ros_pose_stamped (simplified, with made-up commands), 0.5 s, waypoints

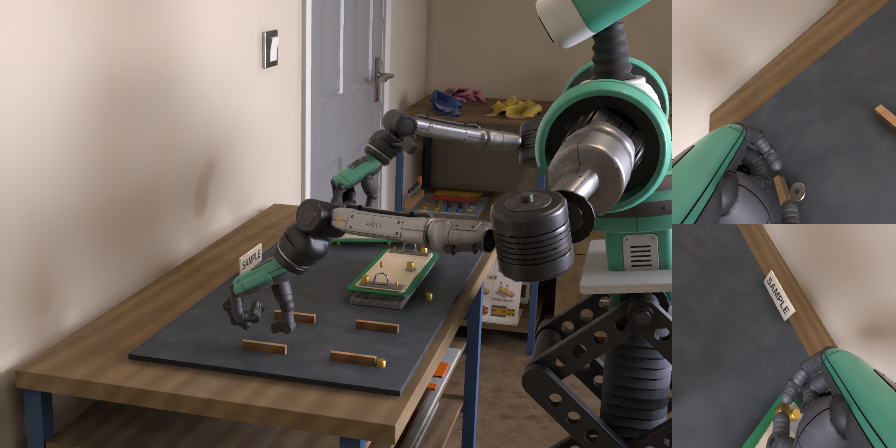R 548 -194 67, 1 -1 -100, 81 59 0, 3, tips 18 33 106, 18 58 108, 7 45 63, -10 42 57, -22 41 52. L 529 372 34, 0 0 -100, -100 0 0, 20, tips 17 -22 107, 17 -71 108, 6 -44 74, -10 -40 66, -21 -39 60. Base. Camera -4 1742 600, 28 -92 -26, -96 -29 1
right_pose: {position: {x: 0.5475, y: -0.1938, z: 0.0674}, orientation: {x: 0.453, y: 0.892, z: -0.001, w: 0.004}}
right_gripper: {position: 0.0029}
right_thumb: {thumb_x: 0.0181, thumb_y: 0.0334, thumb_z: 0.1064}
right_index: {index_x: 0.0183, index_y: 0.0577, index_z: 0.1081}
right_middle: {middle_x: 0.0066, middle_y: 0.0448, middle_z: 0.0631}
right_ring: {ring_x: -0.0102, ring_y: 0.0418, ring_z: 0.0570}
right_little: {little_x: -0.0217, little_y: 0.0414, little_z: 0.0515}
left_pose: {position: {x: 0.5288, y: 0.3722, z: 0.0336}, orientation: {x: 0.705, y: -0.709, z: 0.000, w: 0.001}}
left_gripper: {position: 0.0200}
left_thumb: {thumb_x: 0.0169, thumb_y: -0.0224, thumb_z: 0.1067}
left_index: {index_x: 0.0168, index_y: -0.0711, index_z: 0.1076}
left_middle: {middle_x: 0.0062, middle_y: -0.0435, middle_z: 0.0738}
left_ring: {ring_x: -0.0097, ring_y: -0.0401, ring_z: 0.0659}
left_little: {little_x: -0.0213, little_y: -0.0393, little_z: 0.0597}
base: {forward: 0.0000, left: 0.0000, turn_left: 0.000}

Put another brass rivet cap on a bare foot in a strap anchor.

right_pose: {position: {x: 0.4565, y: -0.1173, z: 0.0648}, orientation: {x: 0.244, y: 0.970, z: 0.001, w: -0.003}}
right_gripper: {position: 0.0000}
right_thumb: {thumb_x: 0.0181, thumb_y: 0.0372, thumb_z: 0.1043}
right_index: {index_x: 0.0193, index_y: 0.0516, index_z: 0.1050}
right_middle: {middle_x: 0.0066, middle_y: 0.0448, middle_z: 0.0635}
right_ring: {ring_x: -0.0106, ring_y: 0.0419, ring_z: 0.0569}
right_little: {little_x: -0.0214, little_y: 0.0417, little_z: 0.0511}
left_pose: {position: {x: 0.5290, y: 0.3713, z: 0.0332}, orientation: {x: 0.705, y: -0.709, z: 0.000, w: 0.001}}
left_gripper: {position: 0.0202}
left_thumb: {thumb_x: 0.0169, thumb_y: -0.0225, thumb_z: 0.1067}
left_middle: {middle_x: 0.0062, middle_y: -0.0435, middle_z: 0.0739}
left_ring: {ring_x: -0.0097, ring_y: -0.0407, ring_z: 0.0656}
left_little: {little_x: -0.0207, little_y: -0.0391, little_z: 0.0590}
base: {forward: 0.0001, left: 0.0001, turn_left: 0.000}
